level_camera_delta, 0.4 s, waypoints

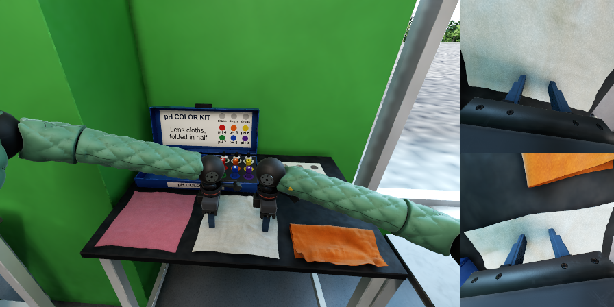R 119 575 527, 0 100 0, -7 0 -100, 46. L -61 575 542, 0 100 0, -7 0 -100, 46. Base. Camera 1388, 0 50 87, 100 0 0

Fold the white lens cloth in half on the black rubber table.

R500503500500500500497 L500503501500500500497 B500500500
